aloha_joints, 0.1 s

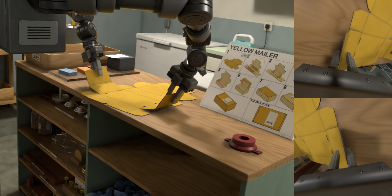R joints 92 34 -119 84 -44 25 -46, 561 -209 62, -9 44 -89, 18 -87 -45, 22. L joints 90 49 -117 114 -40 -2 -18, 472 217 62, 9 -44 -89, 18 -87 45, 22. Torso joints 805. Base. Camera -338 -1216 454, 59 76 -29, 80 -59 8
[1.577, 0.850, -2.040, 1.987, -0.689, -0.040, -0.316, 0.20, 1.609, 0.593, -2.083, 1.466, -0.766, 0.435, -0.809, 0.20, 0.805, 0.000, 0.000, 0.000]

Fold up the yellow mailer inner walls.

[1.527, 0.882, -2.056, 1.959, -0.602, -0.026, -0.392, 0.06, 1.559, 0.603, -2.081, 1.411, -0.723, 0.485, -0.854, 0.07, 0.808, 0.000, 0.000, 0.000]
